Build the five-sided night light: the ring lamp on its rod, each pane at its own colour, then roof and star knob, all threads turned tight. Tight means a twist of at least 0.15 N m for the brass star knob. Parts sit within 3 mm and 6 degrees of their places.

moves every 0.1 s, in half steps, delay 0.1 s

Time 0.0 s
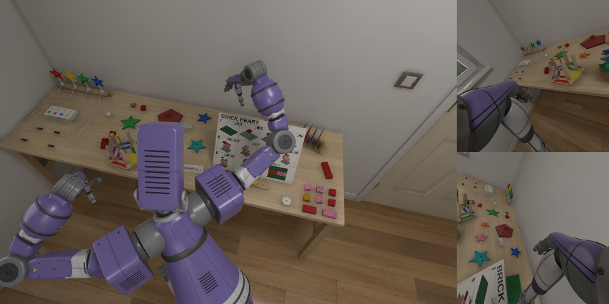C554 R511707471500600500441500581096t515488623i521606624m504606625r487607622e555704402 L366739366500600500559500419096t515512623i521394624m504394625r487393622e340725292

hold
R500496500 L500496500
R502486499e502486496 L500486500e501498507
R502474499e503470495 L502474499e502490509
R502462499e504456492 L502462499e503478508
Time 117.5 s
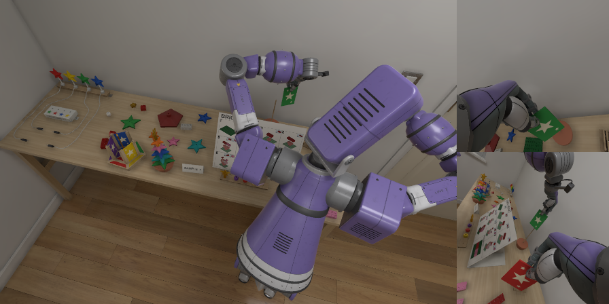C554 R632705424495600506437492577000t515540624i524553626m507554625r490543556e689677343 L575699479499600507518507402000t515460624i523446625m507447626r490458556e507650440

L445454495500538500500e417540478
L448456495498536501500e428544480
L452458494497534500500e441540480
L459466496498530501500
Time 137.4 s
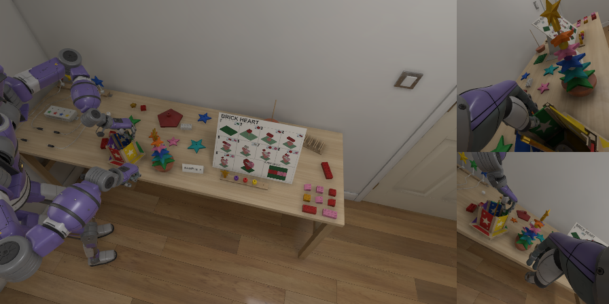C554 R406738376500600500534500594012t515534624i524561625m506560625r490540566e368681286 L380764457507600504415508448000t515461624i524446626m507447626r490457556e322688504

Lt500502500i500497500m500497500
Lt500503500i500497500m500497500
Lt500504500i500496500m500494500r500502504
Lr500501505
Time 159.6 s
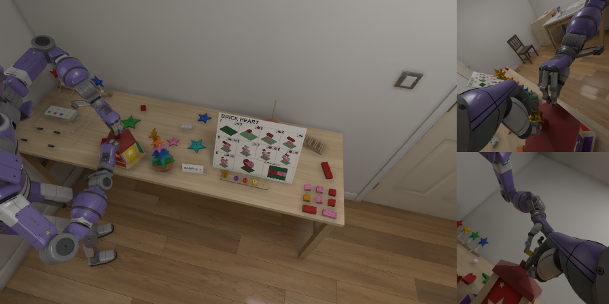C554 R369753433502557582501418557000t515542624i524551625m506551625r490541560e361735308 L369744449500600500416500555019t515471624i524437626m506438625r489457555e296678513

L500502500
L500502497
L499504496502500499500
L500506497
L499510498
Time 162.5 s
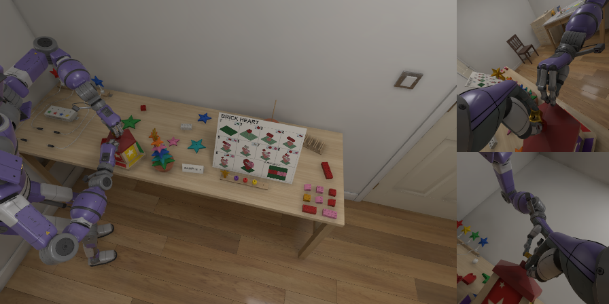C554 R369753433502557582501418557000t515542624i524551625m506551625r490541560e361735308 L369746448500600500416500555019t516472624i524437626m506438625r489457555e298679513

L501502507
L499502506
L498502504
L496502501
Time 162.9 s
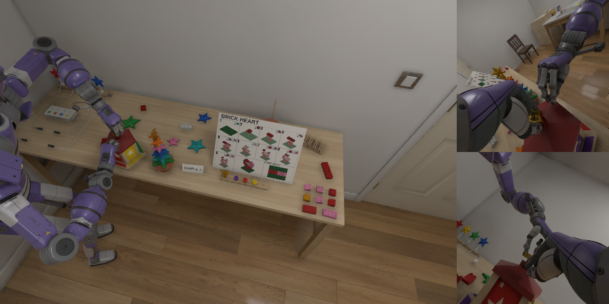C554 R369753433502557582501418557000t515542624i524551625m506551625r490541560e361735308 L369747449500600500416500555019t516472624i524437626m506438625r489457555e297679513

hold
L498502497t501483495
L499504496
hold
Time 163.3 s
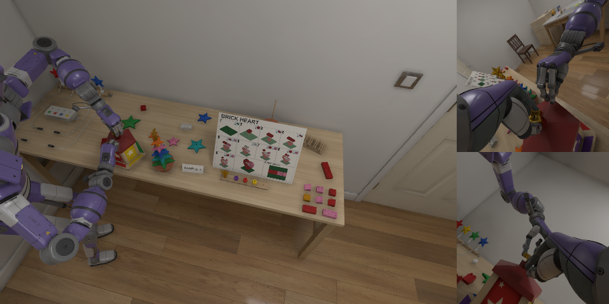C554 R369753433502557582501418557000t515542624i524551625m506551625r490541560e361735308 L369747449501600500416500555019t515471624i524437626m506438625r489457555e297679513

L502504499
L502502499
hold
hold
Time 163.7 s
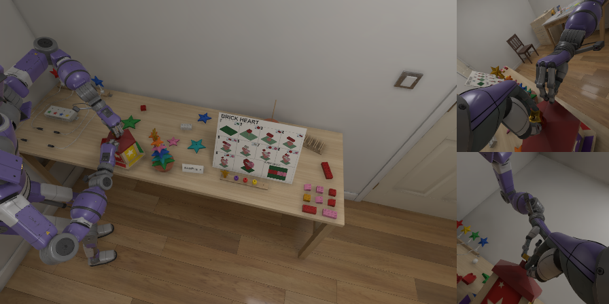C554 R369753433502558582501418558000t515542624i524551625m506551625r490541560e361735308 L369748449500600500416500555019t515472624i524437626m506438625r489457555e297680513

R500504500
R498516501
R498526504
R498528504
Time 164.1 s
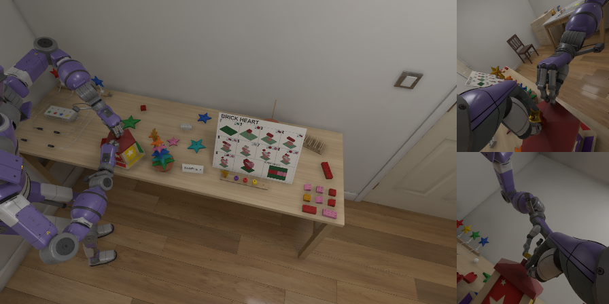C554 R368756434502557582501418557000t515542624i524551625m506551625r490541560e360736309 L369748449501600500416500555019t515472624i524437626m506438625r489457555e297680513

R500522503
Rt501506498i499495499m500496498
R500512503t501510496i498492497m499492496r500500499
Rt502512495i497489496m499491495r500501498
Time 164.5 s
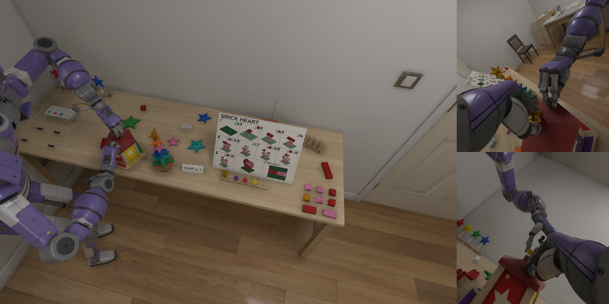C554 R368758434502557582501418557000t515547623i525552626m506552626r490541560e360737309 L369748449501600500416500555019t514472624i524438626m506438625r489457555e297680513

Rt502511495i497491496r500501497
Rt501507497i497493497m500493496 Lt502489497i499507498m500504498
R500510503t501502499i498496498m500496498 Lt500497500i500502500m500501500
R500512503r500499502 Lt500501500i500499500m500499500
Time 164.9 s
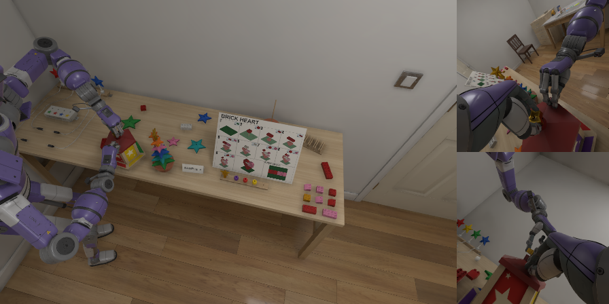C554 R368758434502557582501418557000t515548622i524552626m506552625r490542557e359737309 L369748449501600500416500555020t514473624i524437626m506438625r489457555e297680513

Lt500501500i500498500m500498500
Rr500499503 L500502500t501501500i499497500m500498500
Rt501501500 Lt501502500i500497500m500497500
Lt501506500i500492500m500492500r500501502
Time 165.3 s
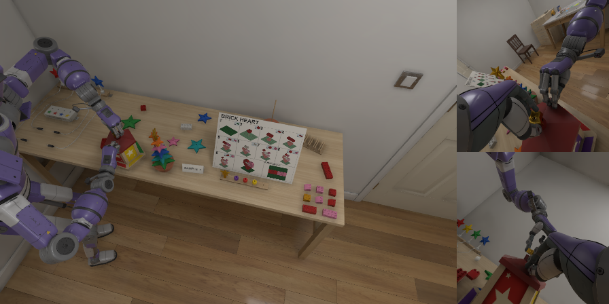C554 R368758434502557582501418557000t515548622i524552626m506553625r490541560e359737309 L369748449501600500416500555024t514475625i524435626m506436625r489457555e297680513

R500512503 Lt501510500i500490500m500488500r500501505
Lt500506500m500491500
Lr501501505
Lr501501505
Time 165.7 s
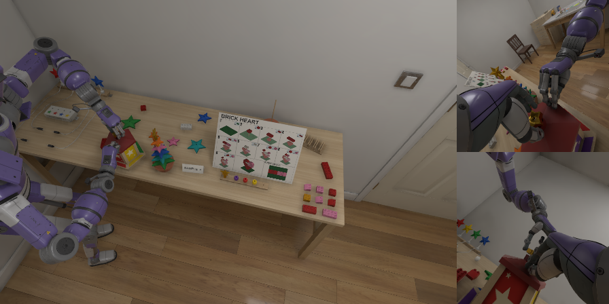C554 R368758434502557582501417557000t515548622i524553626m506553625r490541561e359737309 L369748448501600500416500555042t515483625i524425626m506425625r489458560e297680513

Lt500499500i500500499
Lr500501504
L504500499
L506500498
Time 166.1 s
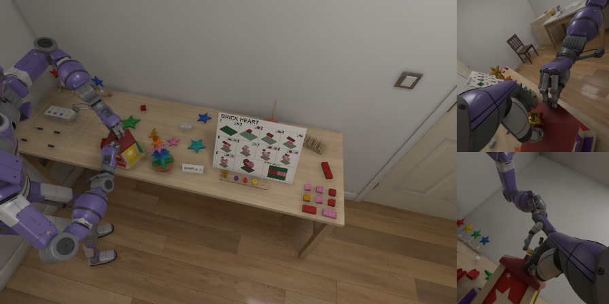C554 R368758434502556582501417556000t515548622i524553626m506553625r490541561e359737309 L369748448501600500416500555042t515482625i524425625m506424625r490459565e297680513

L508500497
L508498497
L508498497
L510500500
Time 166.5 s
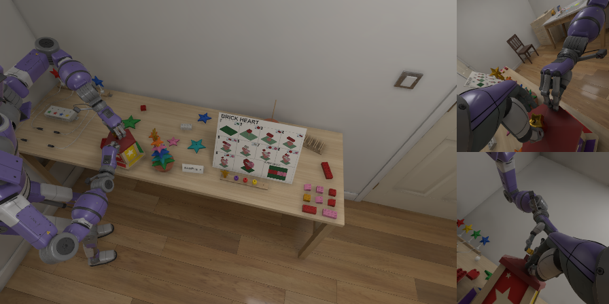C554 R368758434502557582501417556000t515548622i524553626m506553625r490541561e359737309 L370748448500600500416500555042t515482625i524425625m506424625r490459566e299680513

L519500508
L530500512
L536500504t500497499
L534502491t501495499
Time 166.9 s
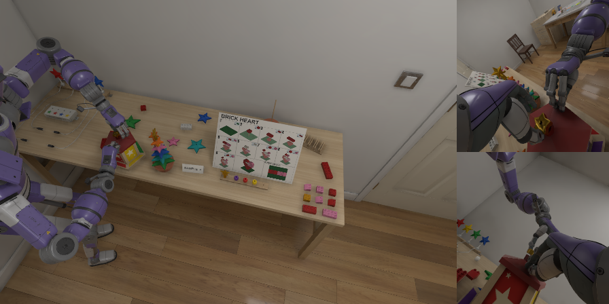C554 R368758434502557582501418557000t515548622i524553626m506553625r490541561e359737309 L375748449500600500416500555045t514485625i524425625m506424625r490459566e301679512

L524502476
L513500467t503494499
L497500464t505494500
L483502468t507496500
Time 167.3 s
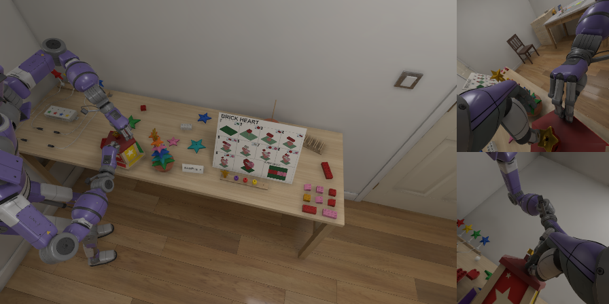C554 R368758434502557582501417557000t515548622i524553626m506553625r490541561e359737309 L379748443501600501416500555040t511479623i524425625m506424625r490459566e309679510

L468502479t507499501e496498501
L464502493t505502501
L465502510t504505501
L474502525t501506501
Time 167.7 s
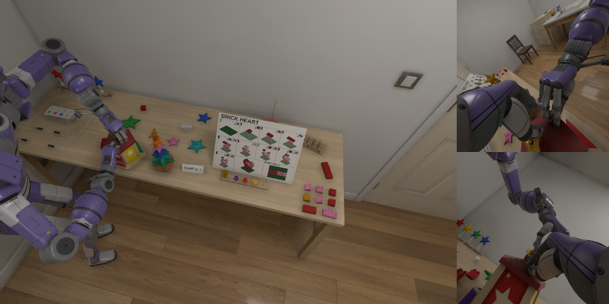C554 R368758434502556582501417556000t515548622i524553626m506553625r490541561e359737309 L373748441501600500416500555036t518476624i524425625m506424625r490459566e308679510

L486502534t500507501
L503502536t497506501
L517502532t496505500
L528500523t494503500
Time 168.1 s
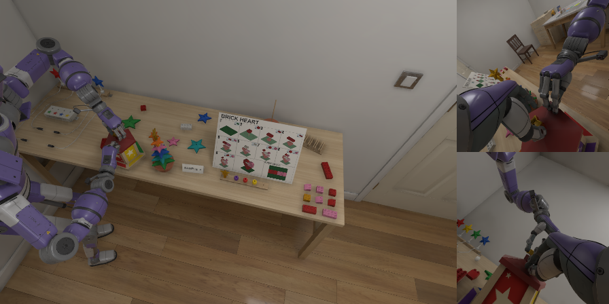C554 R368758434502557582501417556000t515548622i524553626m506553625r490541561e359737309 L371748448500600500416500555044t520484625i524425625m506424625r490459566e300680512

L537500509t494500499
L538500493t494497499
L530500477t496494499
L517500466t499492500
